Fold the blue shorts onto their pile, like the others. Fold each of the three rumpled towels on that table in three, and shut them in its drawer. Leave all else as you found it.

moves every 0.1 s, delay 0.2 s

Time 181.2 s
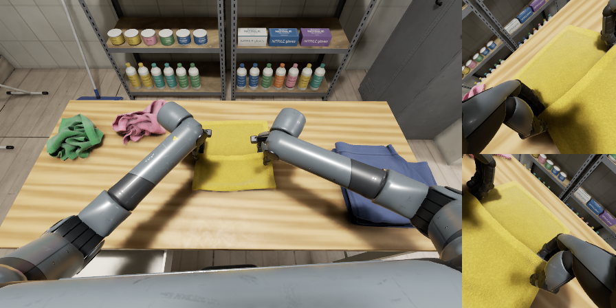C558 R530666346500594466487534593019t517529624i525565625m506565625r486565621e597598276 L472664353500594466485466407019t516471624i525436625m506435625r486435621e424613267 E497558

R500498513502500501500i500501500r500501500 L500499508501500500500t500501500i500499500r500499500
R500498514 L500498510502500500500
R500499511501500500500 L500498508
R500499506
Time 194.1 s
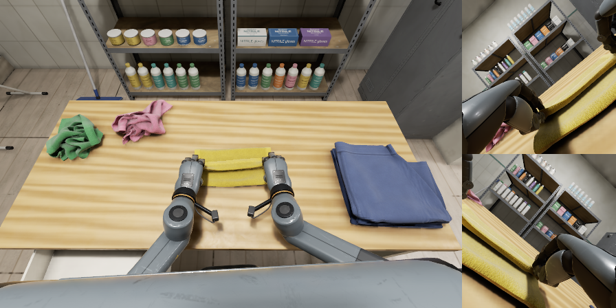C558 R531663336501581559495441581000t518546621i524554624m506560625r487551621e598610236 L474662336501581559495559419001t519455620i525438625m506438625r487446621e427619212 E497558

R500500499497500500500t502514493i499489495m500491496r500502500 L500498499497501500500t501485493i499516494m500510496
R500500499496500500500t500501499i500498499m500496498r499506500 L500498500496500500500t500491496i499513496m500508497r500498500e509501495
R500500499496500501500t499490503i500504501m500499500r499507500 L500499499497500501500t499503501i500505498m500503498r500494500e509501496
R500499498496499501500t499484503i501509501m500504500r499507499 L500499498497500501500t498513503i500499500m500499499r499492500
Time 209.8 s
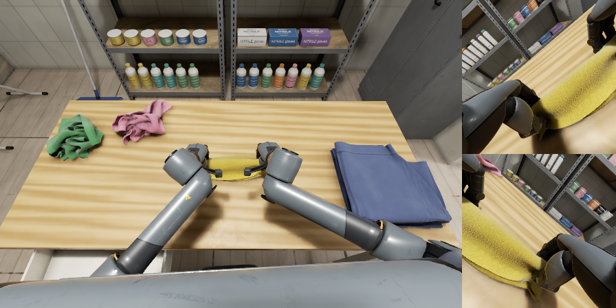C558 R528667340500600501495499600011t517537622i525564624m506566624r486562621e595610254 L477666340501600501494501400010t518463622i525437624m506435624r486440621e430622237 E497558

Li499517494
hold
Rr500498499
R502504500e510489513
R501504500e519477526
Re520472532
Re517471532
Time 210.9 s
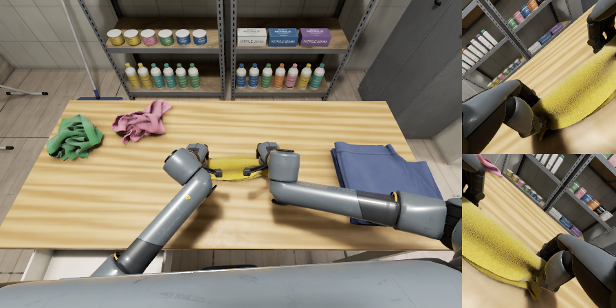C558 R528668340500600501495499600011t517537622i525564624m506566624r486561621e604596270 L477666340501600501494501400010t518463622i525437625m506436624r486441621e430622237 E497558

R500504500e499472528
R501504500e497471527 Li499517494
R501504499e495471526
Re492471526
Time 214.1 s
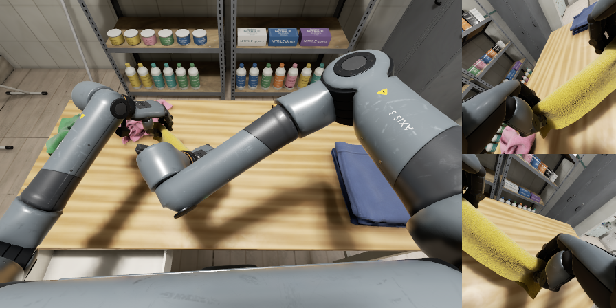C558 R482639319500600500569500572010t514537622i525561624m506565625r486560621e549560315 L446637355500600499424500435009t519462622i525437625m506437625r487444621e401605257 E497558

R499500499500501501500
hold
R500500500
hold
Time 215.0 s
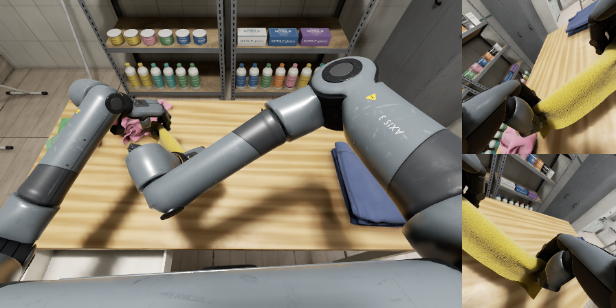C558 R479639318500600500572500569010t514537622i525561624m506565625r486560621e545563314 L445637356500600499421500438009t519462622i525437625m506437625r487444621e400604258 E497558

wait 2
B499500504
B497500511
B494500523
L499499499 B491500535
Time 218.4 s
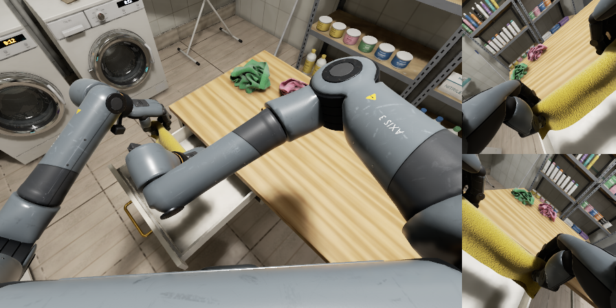C558 R479639318500600500572500569010t517537622i525562624m506564625r486558621e545563314 L445637356500600499422500438008t516462622i525438625m506437625r487443621e400604258 E497558

E535517
E530515
hold
hold
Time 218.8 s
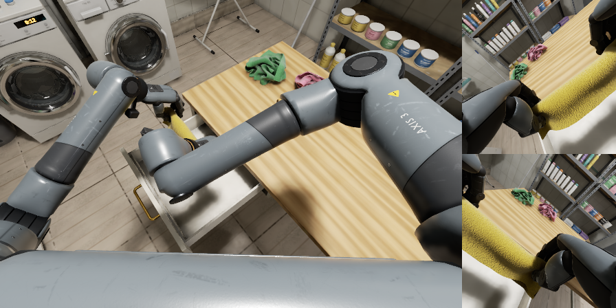C561 R488638321500600500578500562010t517537622i525562624m506564625r486558621e553562310 L457636362500600499416500446008t516462622i525438625m506437625r487443621e404603268 E503561

hold
hold
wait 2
R500505500 L500505500
R499512501 L499512501
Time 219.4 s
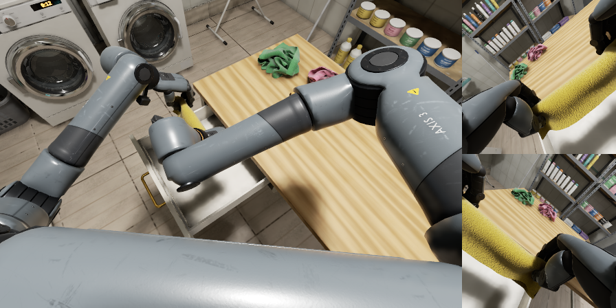C562 R491638321500600500581500559010t517537622i525562624m506564625r486558621e556561308 L463636363500600499414500449008t516462622i525438625m506437625r487443621e405602273 E505562

R498519501500499500500 L499519501
R498525501 L499525501
R498531502500499500500 L498531501501499500500
R498535502500498500500 L499535501
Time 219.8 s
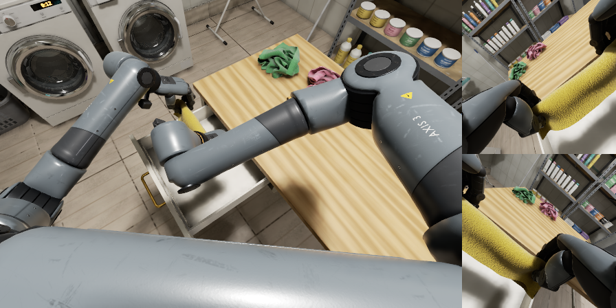C562 R491642322500600500581500559010t517537622i525562624m506564625r486558621e555564307 L462641364500600499414500449008t516462622i525438625m506437625r487443621e406603272 E505562

R499536501e490514495 L499536500
R500536500e490514494 L499536500m500510496
R500536501e491518492 L500536500
R500536500e494524489 L500536500
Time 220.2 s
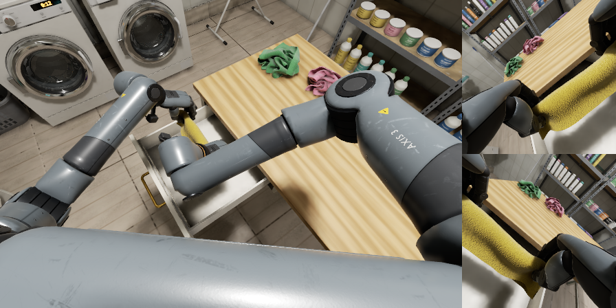C562 R490657323500600500580500561010t517537622i525562624m506564625r486558621e551570305 L462655365500600500414500448008t516462622i525438625m506437625r487443621e408606271 E505562

R500535500e498532484 L500536499501500501500
R500535500e500535480 L500536499
R501532500e499531480 L500532499
R500528500e497525482 L500528499
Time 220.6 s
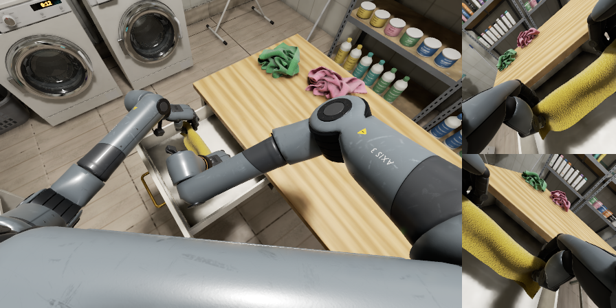C562 R490673323500600500580500561010t517537622i525562624m506564625r486558621e548581300 L462672365500600500414500448008t516462622i525438625m506437625r487443621e413608270 E505562

R500521500 L500521500
R500514499 L500514500
R501507499 L500506500
R500502500
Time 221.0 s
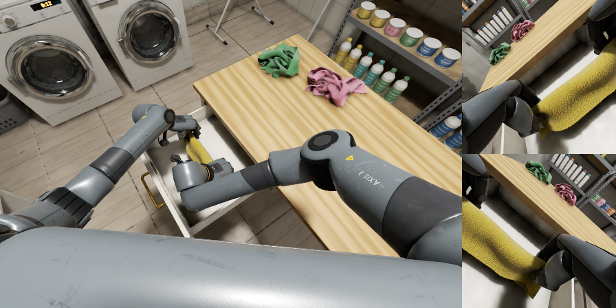C562 R490686323500600500580500561010t517537622i525562624m506564625r486558621e546592293 L462684365500600500414500448008t516462622i525438625m506437625r487443621e417610272 E505562

hold
hold
hold
hold
hold
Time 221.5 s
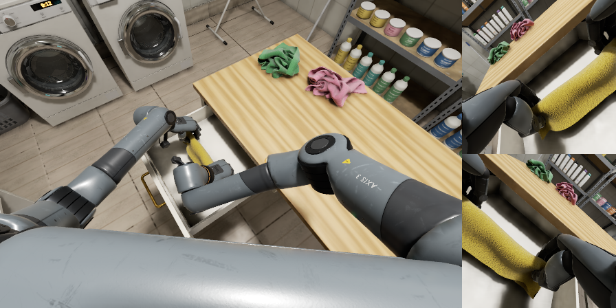C562 R490688323500600500579500561010t517537622i525562624m506564625r486558621e546593292 L462686365500600500414500448008t516462622i525438625m506437625r487443621e418610272 E505562

hold
L500501500
R500502499 L500503500
R500505499 L500504500
R500506500 L500505500
R500505500 L500505500
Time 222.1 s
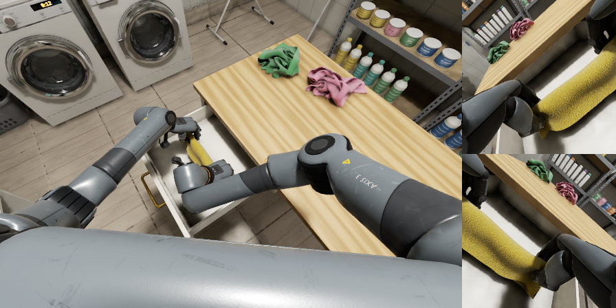C562 R490688323500600500579500561010t517537622i525562624m506564625r486558621e545593292 L462687365500600500414500448008t516462622i525438625m506437625r487443621e418610272 E505562

R500505500 L500505500
R500506500 L500505499
R500505500e499506495 L500506499
R500505500e500506494 L500506500
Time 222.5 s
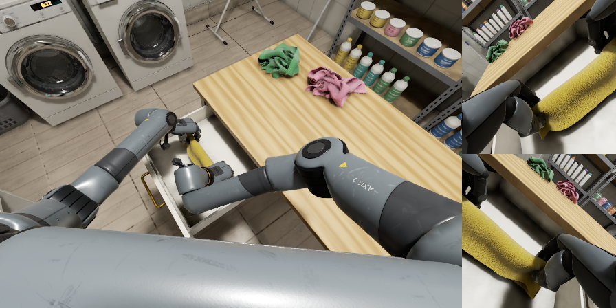C562 R490691323500600500580500561010t517537622i525562624m506564625r486558621e544594290 L462689365500600500414500448008t516462622i525438625m506437625r487443621e419610273 E505562

R500505500e499506495 L500505500
R500505500e499505495 L501505500
R500506500 L500506500500499500500
R500506499 L500505500
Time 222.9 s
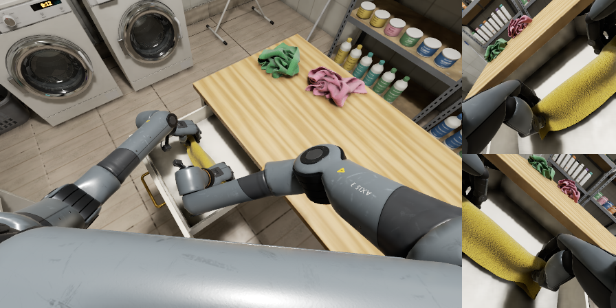C562 R490693323500600500579500561010t517537622i525562624m506564625r486558621e544597288 L462691364500600500414500448008t516462622i525438625m506437625r487443621e420610274 E505562

R501506500 L500505500
R500505500e499506494 L500505500
R500505500 L499506500
R500506499 L500506500
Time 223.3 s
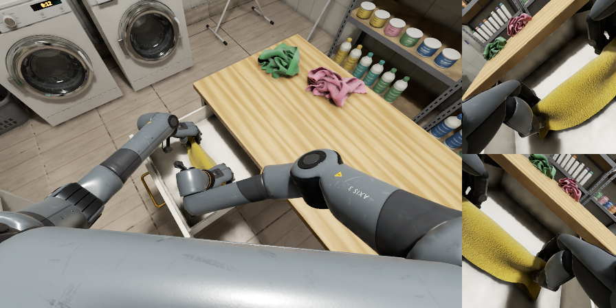C562 R490696323500600500579500561010t517537622i525562624m506564625r486558621e543598287 L462694365500600500415500448008t516462622i525438625m506437625r487443621e421611274 E505562

R500506500 L500506499
R500499500 L499499500
L499498500t504476489
hold
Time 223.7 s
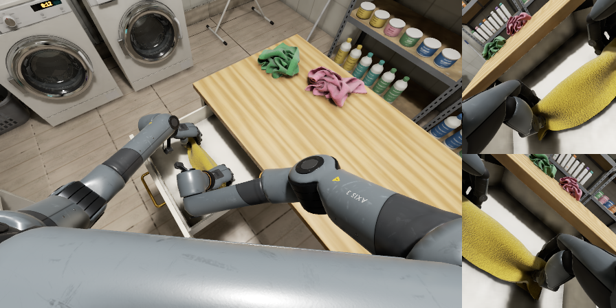C562 R490697323500600500579500561009t517537622i525562624m506564625r486558621e542600285 L462695365500600500415500448008t516462622i525438625m506437625r487443621e422611275 E505562

hold
hold
hold
hold
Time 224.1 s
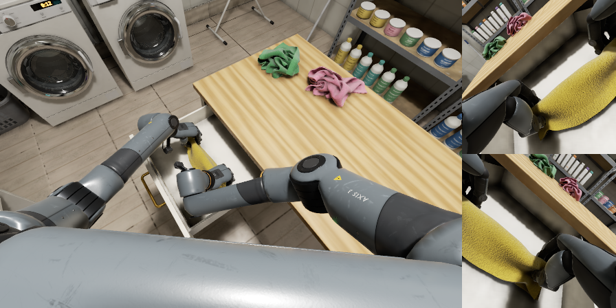C562 R490697323500600500579500561009t517537622i525562624m506564625r486558621e542600285 L462695365500600500415500448008t516462622i525438625m506437625r487443621e422611275 E505562

hold
L500501500t504476490r500501500
Rt502517494i499489497m500493498r500501500 Lt503484494i499512496m500507497r500499500
Rt501502499i500497499m500497499r500504500 Lt501498500i500504499m500503499r500495500
Rt500493501i500501500m500499500r499506499 Lt501507502i500499500m500500499r499494500
Rt500493501i500501500 Lt500508502i500499500m500500499r499494500
Rt500494501i500501500 Lt500507500
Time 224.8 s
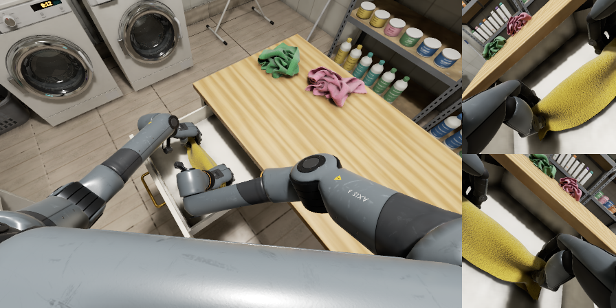C562 R490696323500600500579500561011t517536623i525563625m506564625r486560622e542600285 L462695365500600500415500448010t516463622i525437625m506436625r486441621e422611275 E505562

Rr500501500 Lt500504500i500500499m500501500
hold
Rt499497500i500502500m500502499r500503500 Lt500503500i500497499m500498500r500498500
R500501500i500503500m500503499
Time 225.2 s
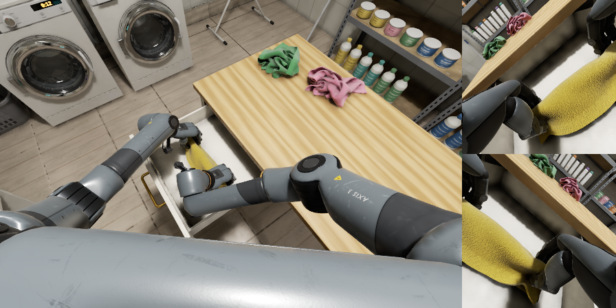C562 R490697323500600500579500561020t517528624i525565625m506564625r486564621e542600285 L462695365500600500415500448020t517472624i525436625m506435624r486436621e422611275 E505562

L500501500m500497500
hold
Rt500497500i500504500m500503501r500503500 Lt500503500i500497501m500496501r500497500
Rt500496500 Lm500496501
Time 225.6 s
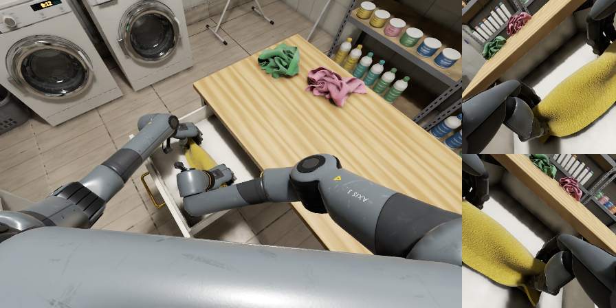C562 R490697323500600500579500561025t517525624i525567625m506566624r486567621e542600285 L462695365500600500415500448025t517475624i525433624m506434624r486434621e422611275 E505562

L500501500t501503499m500496500
R500501500t500498499i500500499m500501500 Lt501500500
Rt500496499i500502500m500503500r500503500 Lt500501500i500497500m500495500r500496500
Rt501497499
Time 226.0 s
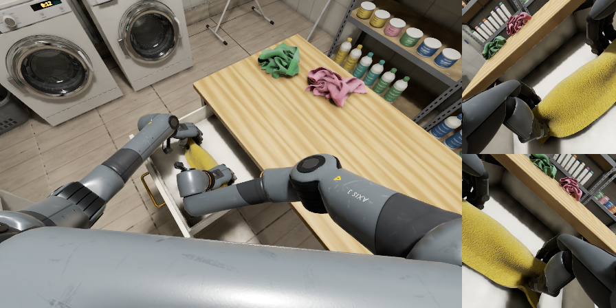C562 R490697323500600500579500561031t516522624i526571625m506569625r485570621e542600285 L462695365500600500415500448031t517478624i526431625m506430625r485431621e422611275 E505562

Rt501495500i500504501m500504500r500504500 Lt500503500i500495500m500494500r500496500
Ri500503500m500504500r500504500 L500501500t500504500i501494500m500495500r500496500
Rt500499501 Lt500503500m500496500
R500501500 Lm500499500
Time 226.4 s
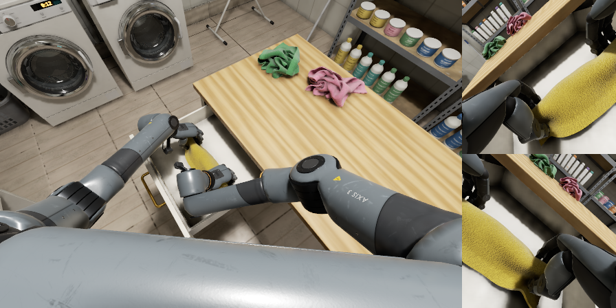C562 R490697323500600500579500561037t517519623i526572625m506572625r485573621e542600285 L462695365500600500415500448035t517478624i526428625m506425625r485427621e422611275 E505562

Rt500499500i500504500m500503500r500503500 Lt500503500i500497499m500499500r500497500
Rm500503500 Lt500503500i500499500
Rt500498500 L500501500m500501500
Ri500501500 Lm500501500
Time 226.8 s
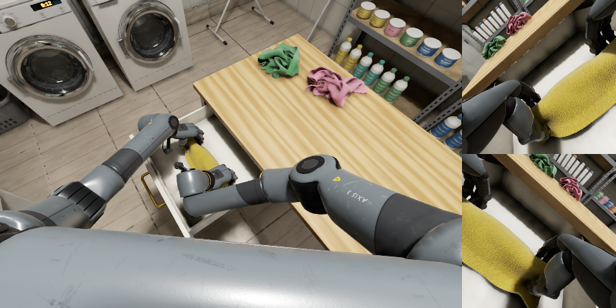C562 R490697323500600500579500561041t517517624i526575625m506575625r485576621e542600284 L462696365500600500415500448043t517482623i526422625m506422625r485424621e422611275 E505562

R501501500t500497500i500503500m500503500r500503500 Lt500504500i500498500m500498500r500497500
Rt500497500 Lm500497500
L500501500t500503500m500497500
hold
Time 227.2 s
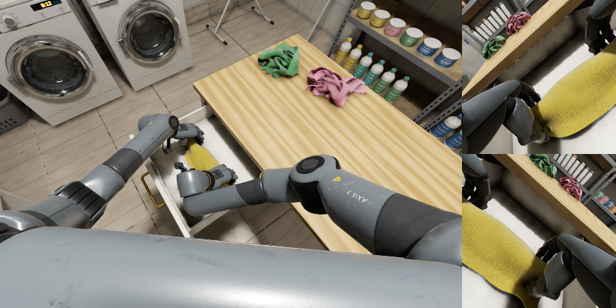C562 R490697323500600500579500561046t517515624i526578625m506578625r485578621e542600284 L462696365500600500415500448046t517484624i526421625m506422625r485422621e422611275 E505562

Rt500497500i500503500m500503500r500503500 Lt500503500i500498500m500497500r500497500
Rt500497500 Li500497500
R500501500i500503500 L500501500
hold
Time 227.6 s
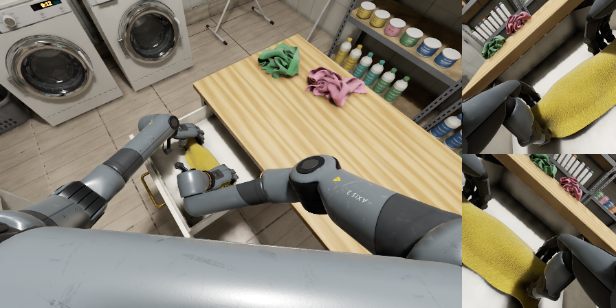C562 R490697323500600500579500561051t517513623i527580625m506580625r484580621e542600284 L462696365500600500415500448051t517487624i527419625m506419625r484420621e422611275 E505562

Rt500497500i500503500m500502500r500502500 L500501500t500503500i500498500m500497500r500497500
Rt500495500i500504500m500503500r500503500 L500501500t500503500i500497500r500496500
Ri500505500m500503500 L500502499
Rt500496500
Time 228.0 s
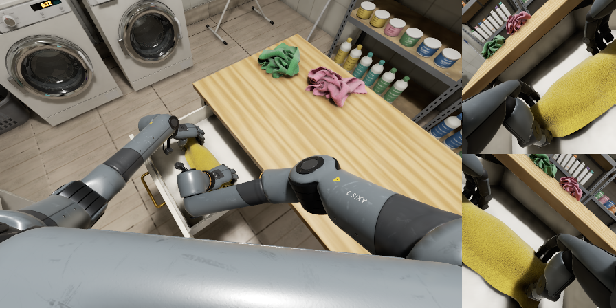C562 R490698323500600500579500561056t517511623i527583625m506583625r484583621e542600284 L462697365500600500415500448057t517490624i527416625m506416624r484417621e423611275 E505562

R500501500t500496500i500504500m500503500r500503500 L500501500t500503500i500498500m500497500r500498500
Rt500495500i500504500m500503500r500504500 L500501500t500504500i500497500r500497500
Rt500495500i500504500m500503500 L500501500m500497500
L500501500
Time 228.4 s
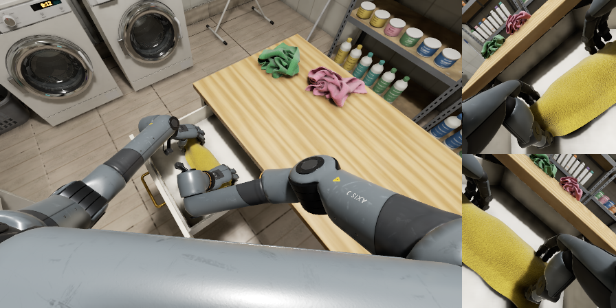C562 R490698323500600500579500561064t517506623i527587625m506586625r484586621e542600284 L462697365500600500415500448062t516492624i527414625m506414624r484413621e423611276 E505562

Rt500495500i500504500m500504500r500503500 L500501500t500503500i500497500m500497500r500497500
R500501500i500501500m500503500 L500501500m500496500
L500502500m500496500
Rt500501500 Li500499500m500497500
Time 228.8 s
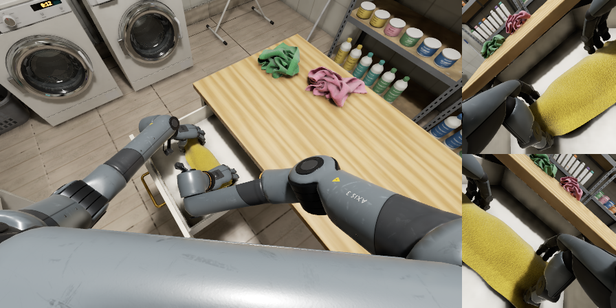C562 R490698323500600500579500561073t517501624i528592625m506589625r484590621e542600284 L462698365500600500415500448069t516496624i527411625m506411624r484410621e423611276 E505562

Rt500504501i500498501m500499500r500495500 L500500500499500500500m500497500
Rt500509501i500496501m500498500 Li500499500
R500501500t500510501i500495501m500497500 L500501500
Rt500510500i500495500m500497500 Lm500499501
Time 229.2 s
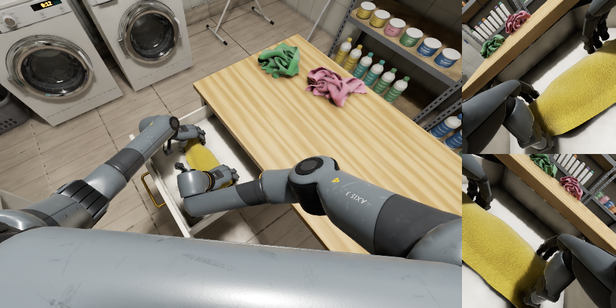C562 R490698323500600500579500561076t517500624i528592625m506591625r483591621e542600284 L462698365500600500415500448073t516498624i528409625m506408624r483408621e423611276 E505562

Rr500499500
Rt500503500m500498500r500498500 L500501500
Ri500498500m500497500r500495500
Rt500499500m500496500r500495500 Lm500499500
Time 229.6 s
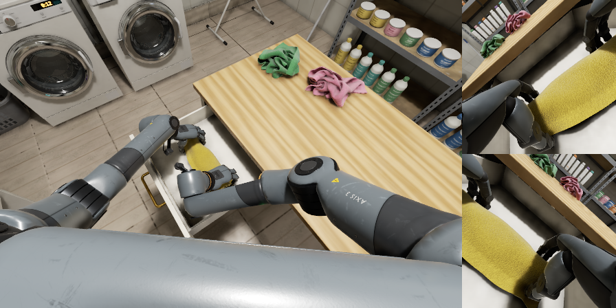C562 R490698323500600500579500561060t517511624i527587625m506588625r484587621e541600284 L462698365500600500415500448074t516498624i528408625m506407625r483408621e423610276 E505562

R500501500t500498500i500499500m500498500 Lm500500501
Rt500497499i500500499 Lm500501500
Rr500499500 Lm500501500
Rr500499500 Lm500500499
Rt501500500i500499500m500498500r500497500
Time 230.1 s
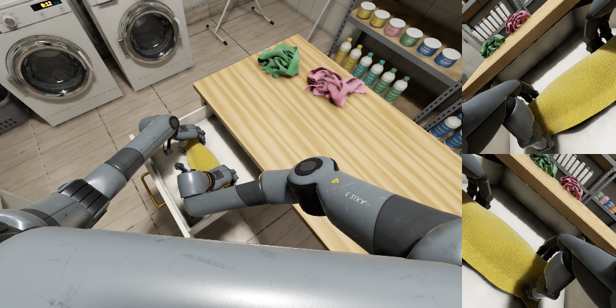C562 R490698323500600500579500561060t517509624i527585625m506585625r484582621e541600284 L462698365500600500415500448073t516498624i528408625m506408625r483408621e423610276 E505562

R500501500t500501500
L500501500
Ri500499500 Lm500500501
R500500500m500499500r500499500 Lm500501501
hold
Ri500499500
R500501500m500499500r500499500
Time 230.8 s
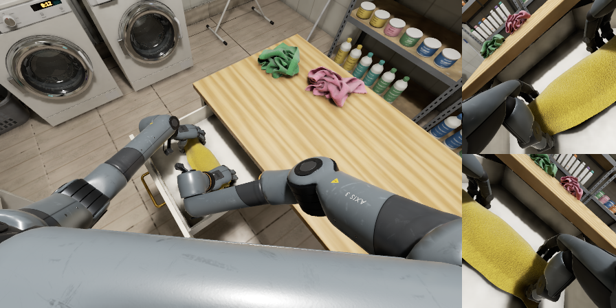C562 R490699323500600500579500561059t517509624i527584625m506583625r485578621e541601284 L462698365500600500415500448073t516498624i528408625m506408625r483408621e424610276 E505562

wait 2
Ri500499500m500499500
hold
Rt500501500
R500501500
hold
Ri500499500m500499500r500499500
Lt501503500i500497499m500498500r500497500
R500498500t500498500i500502500m500503500r500504501 Lm500497500
R500495501t500493500i501507500m500509500r499513501 Li500497500
R501494501t500490500i501510500m500512500r499516500 Lt500501500m500497500
R501496500r499513499 Lm500497500
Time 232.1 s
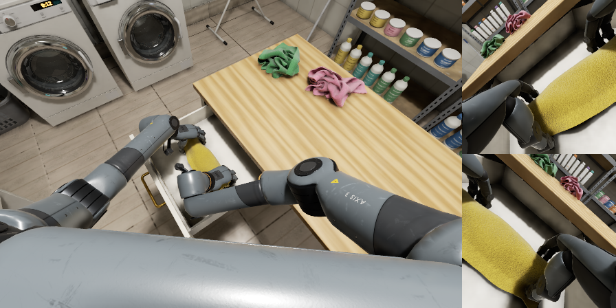C562 R490698323500600500579500561058t517509624i527584625m506582625r485577621e541601284 L462698365500600500415500448077t517500624i528406624m506407625r483406622e424610276 E505562

R500498500 Li500501500
Ri500502500 Lm500497501
hold
Rt500497500i500503500m500503500r500503500 Lt500503500i500497500m500495500r500497500
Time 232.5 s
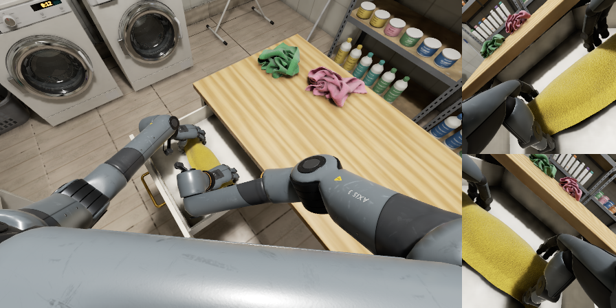C562 R490697323500600500579500561078t517500624i528593625m506594625r483594621e543600285 L462698365500600500415500448079t517501624i528405625m506405624r483406621e423610276 E505562

Ri500503500r500503500 Lm500495500
Rm500503500 Lm500495500
R500501500
Rr500501500
hold
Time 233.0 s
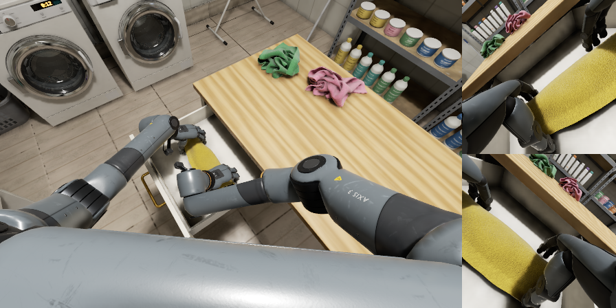C562 R490697323500600500579500561084t516496623i528597625m506597625r483597621e543600285 L462698365500600500415500448085t517504624i528403625m506402625r483403622e424610276 E505562

hold
R500498500 L501497500
R500494500e505502499 L501492500m500499500
R500490501e508504498 L500487500
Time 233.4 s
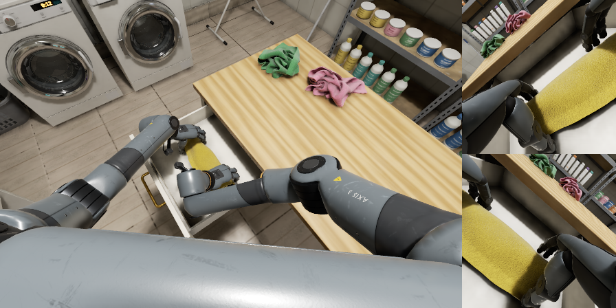C562 R490697323500600500579500561085t516496623i528597625m506597625r483598621e542600285 L462698365500600500415500448086t517504624i528402624m506401625r483403621e424610276 E505562

R501487500 L500482501m500502500
R501483500 L501478500500501500500m500502500
R500480500500501500500 L501476500m500502500
R499480500 L500476500
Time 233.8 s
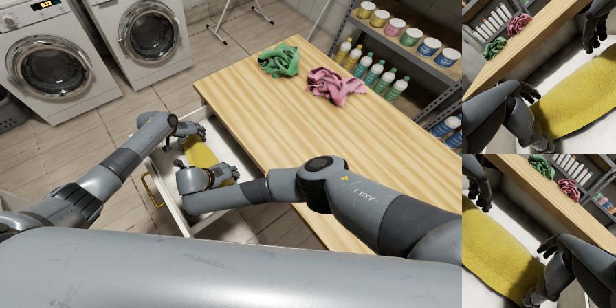C562 R490692323500600500579500561085t516496623i528597625m506597625r483598621e545601285 L462691365500600500415500448086t517504624i528402625m506401625r483403621e421610274 E505562

R498480499 L499477499
R496481498 L496479497
R494482496 L495482496
R495486496 L494487497
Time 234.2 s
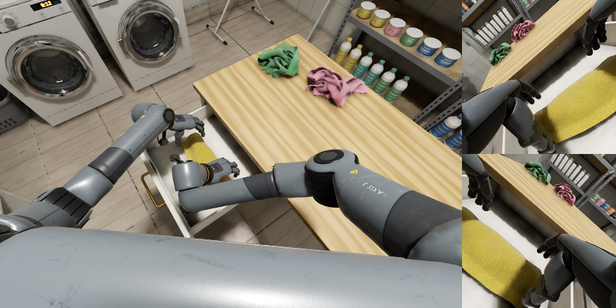C562 R490683322500600500580500560085t516496623i528597625m506597625r483598621e549599287 L461681364500600500414500448085t517504624i528402625m506402625r483403621e416610271 E505562

R496491497 L496491497
R498496499
L500499500
hold
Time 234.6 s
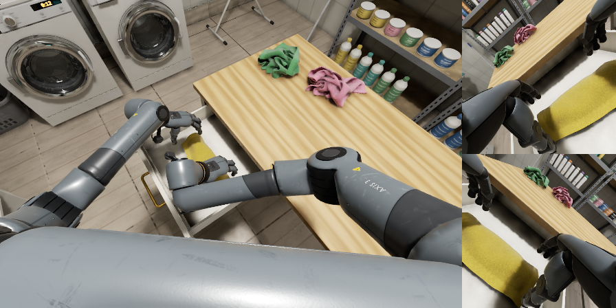C562 R488678321500600500580500560085t516496623i528597625m506597625r483598621e550598288 L459676363500600500414500448085t517504624i528402625m506402625r483403621e412609269 E505562

L500500500
R500500499t500501500i500499500r500499500 Lt500499500i500501500r500501500
Rm500499500 Lm500501500
Rt500503500i500497500m500498500r500497500 L500500500500500501500t500497500i500503500m500503500
R499500500499500501500t500503501m500499500 Lt500497501m500501500r500503500
Rt500509501i500495501m500498500r500495500 L500500500499500501500t500491501i500506501m500502500r500505500
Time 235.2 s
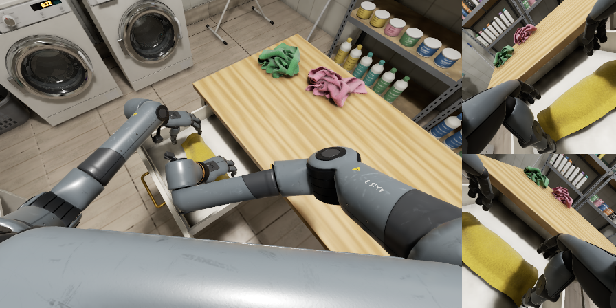C562 R488678321500600500580500560084t517497624i528597625m506597625r483597621e550598288 L459676363500600500414500448084t517503624i528403625m506402625r483403621e412609269 E505562

R500501499499500502500t500504500i500496500m500496500 L500501499499500502500t500496500i500504500m500504500r500503500
R499501499i500495500r501494500e503498501 L500501499499500502500t500496500i500504500m500502500r500505500
R499501499499500502500t500501499m500496499e501497502 L500501499499500501500t500488500i499508500m500505500r500505500
R498502499t500503500i500496500m500495500r500495500 L499501500499500501500t500499500i500503500r500503500
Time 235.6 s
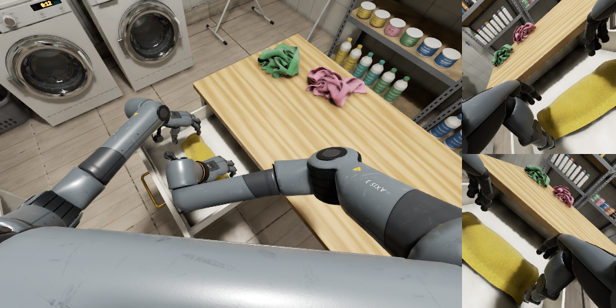C562 R487678321498600499580502560074t517503624i528592625m506595625r483592621e550598288 L459676363498600499414497448074t517497624i528408625m506405625r483407621e412609269 E505562

R499502499499500502500t500504500i500495500m500495500r500496500 L499502500499500502500t500499499i500504500m500505500r500504500
R499502499t500504500m500495500r500495500 L499502500499500502500t500501499i500504500m500505500r500504500
R500502499499500502500t500504500i500495500m500495500r500495500 L500502500499500502500m500505500
R499503498498499502500t500504500i500495500m500495500r500495500 L500502499499500502500t500496500i500505500m500505500r500504500
